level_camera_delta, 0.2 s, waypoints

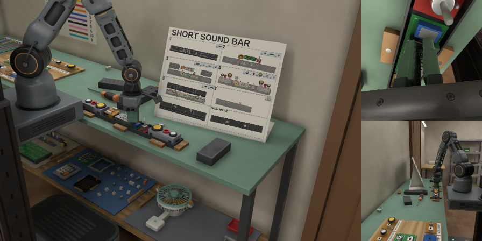R -157 653 1257, 0 100 0, -9 0 -100, 8. Base. Camera 695, 2 46 89, 100 -4 0

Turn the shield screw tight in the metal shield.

R500499500500559500498 B500500500
